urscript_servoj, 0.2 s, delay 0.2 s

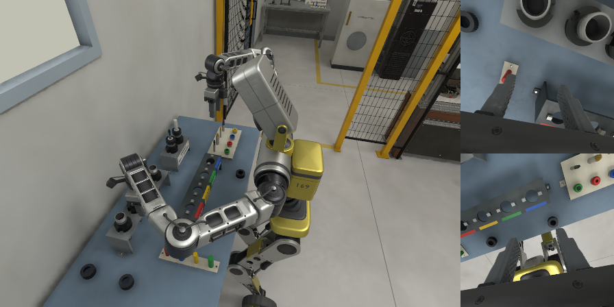R joints 153 40 -116 106 -42 96 -113, 329 -166 393, 0 0 -100, -17 -99 0, 51. L joints 96 47 -84 89 -86 101 -132, 487 251 214, -1 0 -100, 10 -100 0, 58. Torso joints 391. Base. Camera 84 749 980, 14 -74 -66, -98 -21 3
servoj([2.6726, 0.6985, -2.0248, 1.8569, -0.7264, 1.6799, -1.9649]) # right
rq_move(137) # right
servoj([1.6707, 0.8201, -1.4607, 1.5484, -1.5012, 1.7614, -2.3029]) # left
rq_move(121) # left
set_torso([0.391])
set_base([0.000, 0.000, 0.0000])

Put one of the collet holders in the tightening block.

servoj([2.6288, 1.0109, -2.1021, 2.0643, -0.9339, 1.6951, -1.8695]) # right
servoj([1.6616, 0.5015, -1.4799, 1.0947, -1.5637, 1.7209, -2.5435]) # left
